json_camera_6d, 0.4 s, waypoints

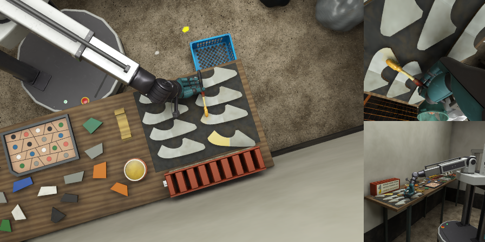R 74 -120 1311, 93 -15 34, -35 -4 93, 6, tips 14 37 122, 21 58 122, 4 57 123, -13 57 119, -27 53 107. Base. Camera 2144, 0 -9 -100
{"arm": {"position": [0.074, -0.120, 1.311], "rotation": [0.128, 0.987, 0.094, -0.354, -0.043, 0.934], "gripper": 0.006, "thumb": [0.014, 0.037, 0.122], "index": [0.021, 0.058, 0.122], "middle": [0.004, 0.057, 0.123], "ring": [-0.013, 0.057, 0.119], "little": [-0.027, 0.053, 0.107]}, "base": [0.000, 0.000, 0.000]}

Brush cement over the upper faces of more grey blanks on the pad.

{"arm": {"position": [0.132, -0.101, 1.310], "rotation": [0.128, 0.987, 0.093, -0.354, -0.042, 0.934], "gripper": 0.000, "thumb": [0.016, 0.053, 0.115], "index": [0.020, 0.050, 0.119], "middle": [0.004, 0.052, 0.121], "ring": [-0.013, 0.055, 0.119], "little": [-0.028, 0.054, 0.107]}, "base": [0.000, 0.000, 0.000]}
